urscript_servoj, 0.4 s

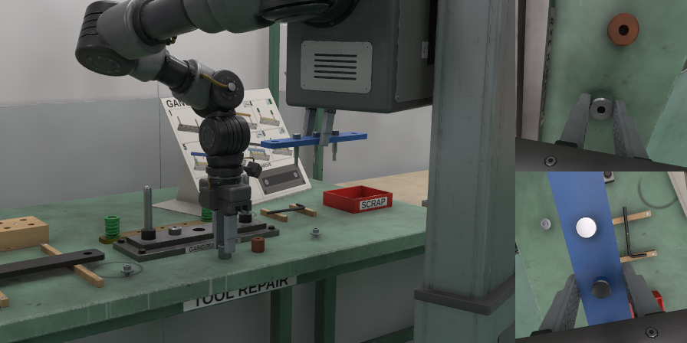R joints 109 56 -126 139 -59 -8 94, 365 -304 1047, 5 17 -98, 95 -31 0, 46. L joints 79 1 -119 109 -65 -20 88, 352 42 887, 0 0 -100, -95 31 0, 25. Torso joints 872. Base. Camera -500 1135 1293, 57 -80 -19, -81 -58 1
servoj([1.8998, 0.9840, -2.1937, 2.4187, -1.0274, -0.1473, 1.6409]) # right
rq_move(149) # right
servoj([1.3787, 0.0137, -2.0774, 1.8998, -1.1376, -0.3461, 1.5408]) # left
rq_move(197) # left
set_torso([0.872])
set_base([0.000, 0.000, 0.0000])

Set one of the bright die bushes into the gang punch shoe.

servoj([1.9106, 0.9859, -2.1912, 2.4255, -1.0323, -0.1397, 1.6479]) # right
rq_move(172) # right
servoj([1.4539, 0.0072, -2.0165, 1.8818, -1.1712, -0.2492, 1.5325]) # left
rq_move(255) # left
set_base([0.000, 0.000, -0.0002])
